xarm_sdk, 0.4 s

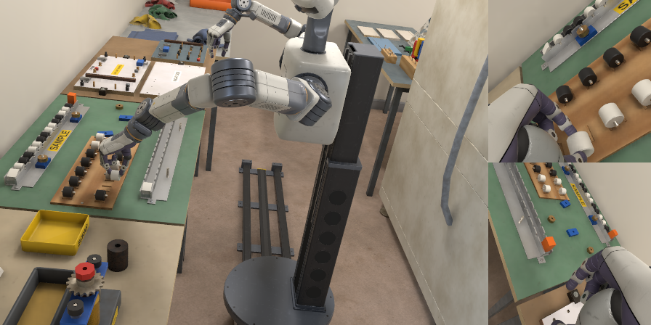R 355 -440 224, 0 0 -100, 77 64 0, 25, tips 15 19 124, 15 75 125, 6 43 74, -10 40 66, -21 39 59. L 600 273 62, 0 0 -100, -100 -1 0, 10, tips 15 -27 124, 15 -61 125, 6 -44 69, -10 -40 60, -21 -40 54. Base. Camera 301 1512 813, -5 -88 -48, -99 -1 12
right.set_servo_cartesian([355.3, -440.2, 224.4, 180.0, 0.1, 129.9])
right.set_gripper_position(218)
right.move_thumb(14.6, 19.4, 124.0)
right.move_index(15.3, 74.8, 125.3)
right.move_middle(6.3, 43.3, 73.9)
right.move_ring(-9.8, 40.5, 66.0)
right.move_little(-21.2, 38.7, 59.2)
left.set_servo_cartesian([600.1, 273.0, 61.9, -179.8, 0.2, -89.6])
left.set_gripper_position(93)
left.move_thumb(15.0, -26.9, 124.3)
left.move_index(15.5, -60.7, 125.3)
left.move_middle(6.3, -44.0, 68.8)
left.move_ring(-9.6, -40.0, 60.3)
left.move_little(-20.7, -39.7, 54.4)
base.move(0.0, 0.0, 0.0)

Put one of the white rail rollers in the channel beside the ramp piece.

right.set_servo_cartesian([354.9, -439.9, 224.6, 180.0, 0.1, 129.9])
right.move_thumb(14.3, 20.0, 124.8)
right.move_middle(6.3, 43.7, 73.7)
right.move_ring(-9.9, 40.5, 66.2)
right.move_little(-20.8, 38.8, 59.2)
left.set_servo_cartesian([521.4, 243.1, 65.4, -180.0, 0.2, -89.6])
left.set_gripper_position(0)
left.move_thumb(16.2, -41.5, 120.6)
left.move_index(17.6, -47.4, 120.6)
left.move_middle(6.3, -44.1, 64.6)
left.move_ring(-9.6, -40.5, 57.5)
left.move_little(-20.9, -40.2, 52.0)
